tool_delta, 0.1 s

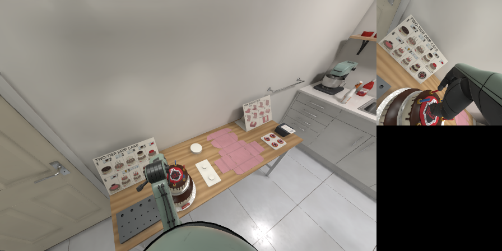R -143 697 390, 23 97 13, -48 0 88, 24, tips 20 26 149, 20 86 150, 8 52 90, -13 49 80. Base. Head 13 42. Camera 1816, 0 67 74, 100 0 0

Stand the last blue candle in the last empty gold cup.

R512500466500500500499t500500500i500499500m500500500r500500500 B500500500 E500500
